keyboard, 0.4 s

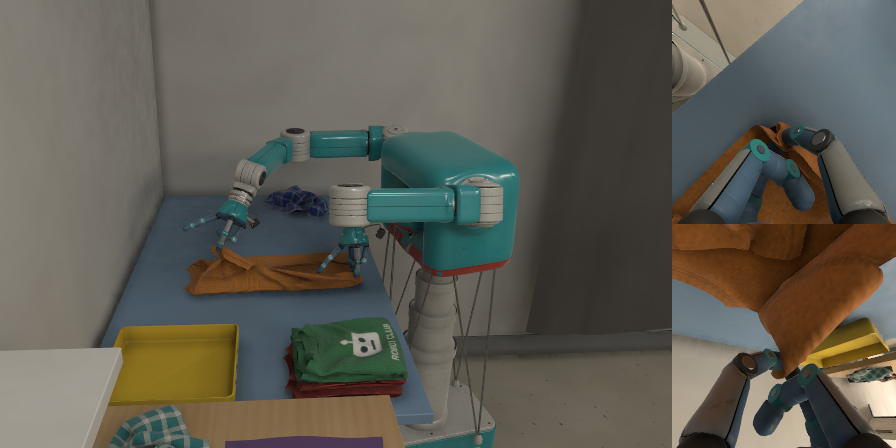R -275 660 1403, -31 76 -57, 20 -53 -82, 1, tips 0 -6 122, -17 0 79, 0 8 122, -98 0 106. L 83 745 1449, 9 91 -40, 18 -41 -89, 2, tips 0 6 122, -17 0 79, 0 -9 122, -98 0 106. Base. Camera 786, 2 38 92, 100 -4 0

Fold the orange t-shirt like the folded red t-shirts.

R> d10 s29 q3 x1 L> d7 s10 q3 x2 B 1 3 -3.3
